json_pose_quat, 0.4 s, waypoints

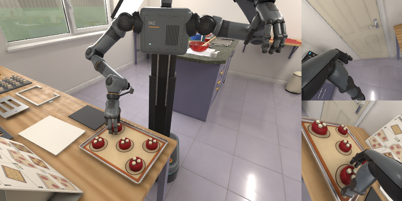R 488 -195 28, 0 1 -100, 100 6 0, 74, tips 17 2 124, 28 92 125, 6 92 125, -13 40 66. L 440 358 445, 0 -2 -100, -97 -24 0, 96, tips 17 13 122, 29 -106 123, 6 -107 125, -18 -107 121. Base. Camera 1081 56 572, -84 -11 -53, -14 99 2
{"right": {"position": [0.488, -0.195, 0.028], "rotation": [0.004, -0.687, -0.727, -0.004], "gripper": 0.074, "thumb": [0.017, 0.002, 0.124], "index": [0.028, 0.092, 0.125], "middle": [0.006, 0.092, 0.125], "ring": [-0.013, 0.040, 0.066]}, "left": {"position": [0.440, 0.358, 0.445], "rotation": [0.006, 0.788, -0.615, 0.004], "gripper": 0.096, "thumb": [0.017, 0.013, 0.122], "index": [0.029, -0.106, 0.123], "middle": [0.006, -0.107, 0.125], "ring": [-0.018, -0.107, 0.121]}, "base": [0.000, 0.000, 0.000]}

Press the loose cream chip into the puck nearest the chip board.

{"right": {"position": [0.488, -0.195, 0.067]}}
